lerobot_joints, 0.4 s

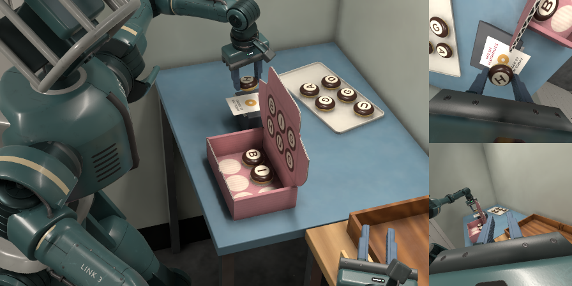R joints 76 26 -46 36 142 -89 100, 623 -150 1125, -2 100 0, 100 2 1, 28. L joints 109 103 -100 126 83 -100 -27, 291 461 958, 4 13 -99, -76 -64 -12, 50. Torso joints 361. Base. Camera 541 -848 1877, -19 74 -65, 97 24 -1
{"right_j1.pos": 76.3, "right_j2.pos": 26.0, "right_j3.pos": -46.4, "right_j4.pos": 36.3, "right_j5.pos": 141.9, "right_j6.pos": -89.4, "right_j7.pos": 99.9, "right_grip.pos": 25, "left_j1.pos": 108.9, "left_j2.pos": 102.9, "left_j3.pos": -100.4, "left_j4.pos": 126.4, "left_j5.pos": 83.5, "left_j6.pos": -99.9, "left_j7.pos": -27.3, "left_grip.pos": 46, "t1.pos": 361.2, "forward.pos": 0.0, "left.pos": 0.0, "turn_left.pos": 0.0}

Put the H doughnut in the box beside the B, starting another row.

{"right_j1.pos": 76.4, "right_j2.pos": 25.9, "right_j3.pos": -46.4, "right_j4.pos": 36.1, "right_j5.pos": 141.9, "right_j6.pos": -89.5, "right_j7.pos": 99.9, "right_grip.pos": 25, "left_j1.pos": 103.9, "left_j2.pos": 88.9, "left_j3.pos": -100.7, "left_j4.pos": 137.6, "left_j5.pos": 92.4, "left_j6.pos": -98.5, "left_j7.pos": 20.5, "left_grip.pos": 45, "t1.pos": 361.2, "forward.pos": 0.0, "left.pos": 0.0, "turn_left.pos": 0.0}
